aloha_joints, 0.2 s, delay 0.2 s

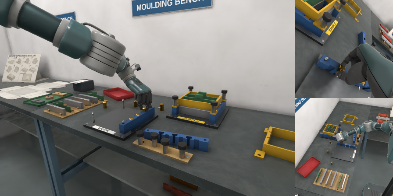R joints 52 36 -69 76 31 -105 128, 563 -288 65, 0 -3 -100, -4 -100 3, 5, tips 16 34 124, 16 61 125, 6 45 63, -10 43 56, -22 42 51. Torso joints 792. Base. Camera -46 -713 347, 79 53 -30, 54 -84 -3
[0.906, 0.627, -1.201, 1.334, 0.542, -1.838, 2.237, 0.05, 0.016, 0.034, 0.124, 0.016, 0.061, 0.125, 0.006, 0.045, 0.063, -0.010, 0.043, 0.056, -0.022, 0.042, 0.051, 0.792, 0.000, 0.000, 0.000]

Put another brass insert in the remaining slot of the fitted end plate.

[0.907, 0.629, -1.199, 1.339, 0.544, -1.842, 2.236, 0.08, 0.015, 0.031, 0.124, 0.016, 0.064, 0.125, 0.006, 0.045, 0.063, -0.010, 0.043, 0.055, -0.021, 0.041, 0.051, 0.791, 0.000, 0.000, 0.000]
